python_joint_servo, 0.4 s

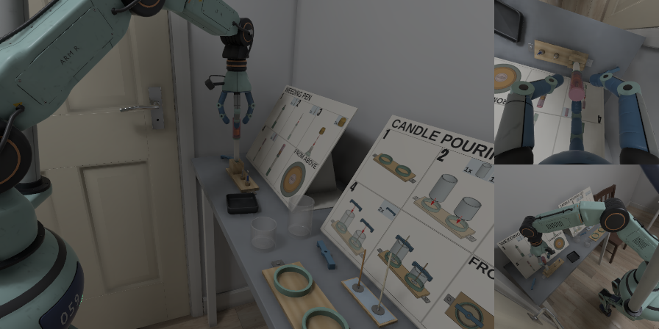R joints -51 37 65 -7 72 -37, 374 472 1000, -1 0 -100, 0 100 0, 47, tips 0 -31 147, 27 16 146, -27 16 146. Torso joints 235. Base. Camera 336 -452 1230, 7 92 -38, 100 -7 1
arm.servo_j([-0.898, 0.650, 1.134, -0.129, 1.256, -0.640])
arm.gripper.move(0.047)
arm.move_thumb(0.000, -0.031, 0.147)
arm.move_index(0.027, 0.016, 0.146)
arm.move_middle(-0.027, 0.016, 0.146)
torso.move(0.235)
base.move(0.000, 0.000, 0.000)

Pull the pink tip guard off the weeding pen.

arm.servo_j([-0.897, 0.652, 1.144, -0.129, 1.243, -0.639])
arm.gripper.move(0.040)
arm.move_thumb(0.000, -0.025, 0.147)
arm.move_index(0.023, 0.014, 0.146)
arm.move_middle(-0.023, 0.014, 0.146)
